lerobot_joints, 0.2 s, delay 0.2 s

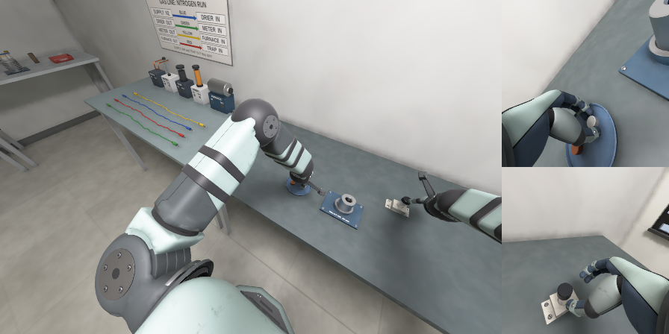R joints 121 8 13 79 26 5 52, 695 -256 97, 43 29 -85, 54 -84 -1, 42, tips 13 12 104, 20 66 105, 6 66 105, -8 34 55. L joints 118 -1 22 92 23 12 5, 598 104 17, 3 -3 -100, -100 -6 -2, 21, tips 13 -22 104, 20 -56 105, 5 -57 105, -9 -34 55. Torso joints 729. Camera 120 45 610, 54 39 -75, 58 -81 0
{"right_j1.pos": 120.6, "right_j2.pos": 7.9, "right_j3.pos": 12.7, "right_j4.pos": 78.6, "right_j5.pos": 26.4, "right_j6.pos": 5.3, "right_j7.pos": 52.5, "right_grip.pos": 52, "right_thumb_x.pos": 12.6, "right_thumb_y.pos": 12.1, "right_thumb_z.pos": 104.2, "right_index_x.pos": 20.0, "right_index_y.pos": 66.2, "right_index_z.pos": 105.5, "right_middle_x.pos": 5.8, "right_middle_y.pos": 66.5, "right_middle_z.pos": 105.0, "right_ring_x.pos": -8.3, "right_ring_y.pos": 33.7, "right_ring_z.pos": 55.2, "left_j1.pos": 118.2, "left_j2.pos": -0.6, "left_j3.pos": 22.2, "left_j4.pos": 91.5, "left_j5.pos": 23.4, "left_j6.pos": 11.9, "left_j7.pos": 5.4, "left_grip.pos": 26, "left_thumb_x.pos": 12.7, "left_thumb_y.pos": -22.2, "left_thumb_z.pos": 104.5, "left_index_x.pos": 19.8, "left_index_y.pos": -55.6, "left_index_z.pos": 105.3, "left_middle_x.pos": 5.4, "left_middle_y.pos": -56.5, "left_middle_z.pos": 104.9, "left_ring_x.pos": -8.8, "left_ring_y.pos": -33.7, "left_ring_z.pos": 55.3, "t1.pos": 729.3}

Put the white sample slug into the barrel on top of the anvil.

{"right_j1.pos": 120.5, "right_j2.pos": 7.9, "right_j3.pos": 12.7, "right_j4.pos": 78.3, "right_j5.pos": 26.4, "right_j6.pos": 5.2, "right_j7.pos": 52.4, "right_grip.pos": 52, "right_thumb_x.pos": 12.7, "right_thumb_y.pos": 11.9, "right_thumb_z.pos": 104.2, "right_index_x.pos": 20.0, "right_index_y.pos": 66.4, "right_index_z.pos": 105.4, "right_middle_x.pos": 5.8, "right_middle_y.pos": 66.5, "right_middle_z.pos": 104.9, "right_ring_x.pos": -8.3, "right_ring_y.pos": 33.8, "right_ring_z.pos": 54.9, "left_j1.pos": 118.0, "left_j2.pos": -0.6, "left_j3.pos": 22.1, "left_j4.pos": 91.3, "left_j5.pos": 23.3, "left_j6.pos": 11.9, "left_j7.pos": 5.3, "left_grip.pos": 14, "left_thumb_x.pos": 12.8, "left_thumb_y.pos": -27.1, "left_thumb_z.pos": 104.5, "left_index_x.pos": 19.9, "left_index_y.pos": -51.7, "left_index_z.pos": 105.4, "left_middle_x.pos": 5.4, "left_middle_y.pos": -49.9, "left_middle_z.pos": 104.9, "left_ring_x.pos": -8.8, "left_ring_y.pos": -33.7, "left_ring_z.pos": 55.3, "t1.pos": 729.1}
